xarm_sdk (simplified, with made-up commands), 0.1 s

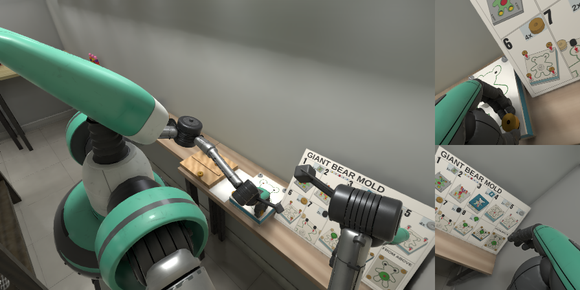R 338 -401 369, 0 0 -100, 100 0 0, 96, tips 15 -12 123, 21 106 124, 4 106 125, -13 107 122, -28 104 102. L 414 -79 68, 0 0 -100, -92 -40 0, 21, tips 16 -29 124, 23 -65 125, 6 -65 125, -10 -40 63, -21 -39 57. Base. Camera -12 -479 810, 42 68 -60, 83 -55 -3
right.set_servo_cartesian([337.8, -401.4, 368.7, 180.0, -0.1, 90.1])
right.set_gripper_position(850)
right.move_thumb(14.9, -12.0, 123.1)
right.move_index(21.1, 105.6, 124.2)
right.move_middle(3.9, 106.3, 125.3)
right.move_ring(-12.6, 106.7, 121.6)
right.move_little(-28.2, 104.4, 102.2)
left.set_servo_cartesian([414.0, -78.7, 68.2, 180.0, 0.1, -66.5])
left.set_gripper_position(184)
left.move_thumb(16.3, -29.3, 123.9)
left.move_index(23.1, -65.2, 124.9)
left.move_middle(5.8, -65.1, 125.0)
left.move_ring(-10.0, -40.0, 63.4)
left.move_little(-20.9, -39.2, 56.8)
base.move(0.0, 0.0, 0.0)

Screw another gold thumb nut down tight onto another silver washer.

right.set_servo_cartesian([338.2, -400.4, 369.1, 180.0, 0.0, 90.1])
left.set_servo_cartesian([415.2, -77.3, 67.9, 179.9, 0.1, -95.8])
left.set_gripper_position(49)
left.move_thumb(15.6, -39.7, 121.1)
left.move_index(22.6, -60.5, 124.2)
left.move_middle(6.0, -60.2, 123.4)
left.move_ring(-10.0, -40.0, 61.4)
left.move_little(-20.4, -39.2, 54.9)
